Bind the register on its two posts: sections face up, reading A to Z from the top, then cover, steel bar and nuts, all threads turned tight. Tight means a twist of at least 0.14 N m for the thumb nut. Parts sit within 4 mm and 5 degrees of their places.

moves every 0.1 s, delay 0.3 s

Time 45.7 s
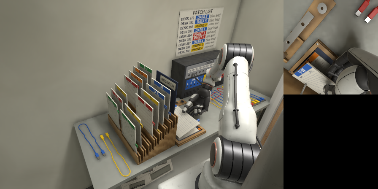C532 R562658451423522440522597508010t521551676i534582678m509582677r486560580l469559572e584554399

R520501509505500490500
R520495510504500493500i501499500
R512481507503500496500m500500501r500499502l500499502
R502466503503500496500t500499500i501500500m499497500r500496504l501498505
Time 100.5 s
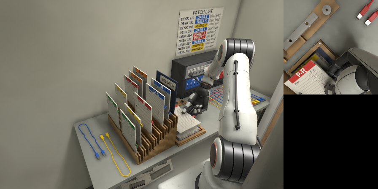C532 R561658450427531439526595518006t520552676i533581678m509577676r486561579l469559572e581549396

Rm501512504
Rt500500501m501513505
Rm501514505r499500500l501500500
Rm501515505
R499502498500500500500m501515505
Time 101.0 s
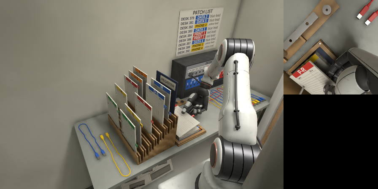C532 R561658450428532439527595518008t521551676i533582678m509578676r487561579l468559572e581549396

R503502500502500496500m501516505
R508503503505500491500m501517506
R514503506506500489500m501517505
R516502507506499489500
R519499509505499490500m500506502
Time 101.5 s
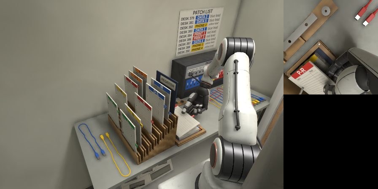C532 R562658451429537440531593520010t521551676i533582678m509583678r486561579l468559572e581548395

R520493510504500493500m500501501
R513480508504500495500m500494498r500499502l501498503
R502465503504500495500i500501500m500490497r500496505l502497504
R489450501505500492500t500499500m499492497r500497508l501499506
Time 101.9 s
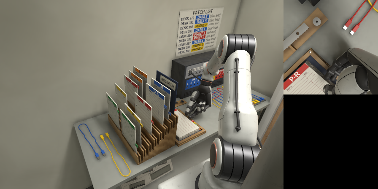C532 R570660455436552443545585527016t521551676i533582678m509595682r486561579l468559572e579545392

R482440502507500489500m499495498r500499505l501499504
R477433503509500487500m500498499r500500503l501499507
R475433501509500487500r500500503l501499506
R470434499510500485500
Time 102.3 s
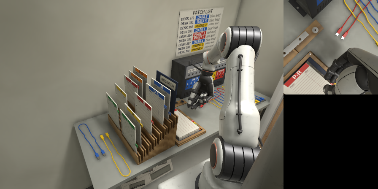C532 R570644458441562448553578533012t521550676i533583678m509585679r486558586l469557577e576537385

R465437497511500483500r500500503l500500502
R457441494513500482500r500500503
R452446490514499480500r500500503
R448454487514500479500
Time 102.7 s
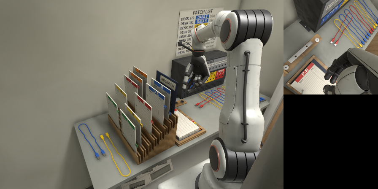C532 R559616459456581460568558544012t521550676i533583678m509584678r486558590l470556584e567524367

R447461486514500480500
R445467485514500480500
R444471484514500479500
R442476484514500479500
